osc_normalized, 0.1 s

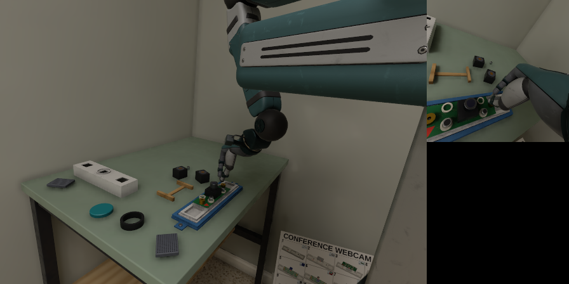R 377 11 864, 17 19 -97, 95 -31 10, 3, tips 16 33 124, 16 57 125, 6 44 66. Base. Camera -107 387 1133, 79 -55 -26, -55 -83 8

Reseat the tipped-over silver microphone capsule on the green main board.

[0.022, -0.057, -0.014, 0.054, -0.024, -0.081, 1.00, 0.000, 0.000, 0.000, 0.000, 0.000, 0.000, 0.000, 0.000, 0.000, 0.000, 0.000, 0.000]
